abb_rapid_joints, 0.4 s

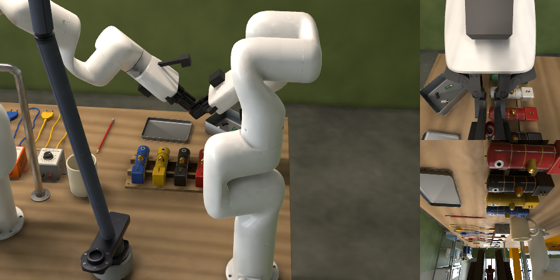R joints 30 0 -19 134 57 64 54, 434 -98 185, -16 73 -66, -98 -21 0, 11. L joints 37 -2 7 134 78 24 -101, 426 -62 213, 17 -72 -68, -97 -22 -1, 9. Camera -1059 -501 1265, 77 19 -61, 25 -97 1
T_ROB_R: MoveAbsJ [30.0,-0.1,-19.1,133.6,56.7,63.8,53.8], vmax, fine, tool0;
T_ROB_R: g_MoveTo 11.3;
T_ROB_L: MoveAbsJ [36.8,-1.7,6.8,133.9,78.1,24.3,-101.3], vmax, fine, tool0;
T_ROB_L: g_MoveTo 9.4;

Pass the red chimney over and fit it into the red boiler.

T_ROB_R: MoveAbsJ [30.0,-0.2,-19.1,133.7,56.7,63.8,53.8], vmax, fine, tool0;
T_ROB_R: g_MoveTo 25.9;
T_ROB_L: g_MoveTo 0.1;
